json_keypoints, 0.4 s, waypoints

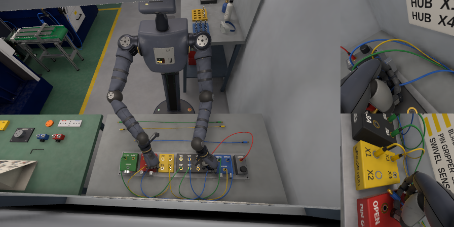R 709 -84 47, 24 -24 -94, 71 71 1, 1, tips 17 34 106, 18 57 108, 7 43 64, -10 41 57, -21 41 52. L 739 263 55, 34 -12 -93, -33 -94 0, 0, tips 17 -38 106, 19 -51 108, 7 -44 69, -10 -40 61, -21 -40 55. Base. Camera 891 113 1053, -49 -8 -87, -4 100 -8
{"right": {"points": [680.0, -55.9, 160.0, 702.0, -91.7, 47.1, 716.9, -76.8, 47.2], "thumb": [17.5, 34.1, 106.0], "index": [18.4, 57.0, 107.9], "middle": [6.6, 43.2, 63.8], "ring": [-9.6, 40.5, 57.4], "little": [-21.5, 40.8, 51.9]}, "left": {"points": [698.3, 277.2, 167.5, 735.4, 253.9, 55.3, 742.0, 272.8, 55.3], "thumb": [17.0, -37.7, 106.3], "index": [19.1, -51.3, 108.4], "middle": [6.8, -44.0, 69.0], "ring": [-9.6, -40.0, 60.9], "little": [-20.7, -39.5, 55.4]}, "base": [0.0, 0.0, 0.000]}

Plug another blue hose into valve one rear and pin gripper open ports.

{"right": {"points": [681.0, -56.4, 186.9, 703.2, -91.8, 74.0, 717.5, -77.6, 74.1], "thumb": [17.8, 39.2, 103.9], "index": [19.4, 51.5, 105.3], "middle": [6.6, 45.2, 62.8], "ring": [-9.7, 40.8, 57.0], "little": [-21.2, 41.0, 51.5]}, "left": {"points": [698.3, 277.1, 192.8, 735.7, 253.7, 80.8, 742.3, 272.7, 80.8], "thumb": [18.9, -50.1, 98.7], "index": [21.8, -39.0, 98.8], "middle": [6.8, -44.1, 64.1], "ring": [-9.6, -41.1, 57.3], "little": [-20.7, -39.9, 52.8]}}
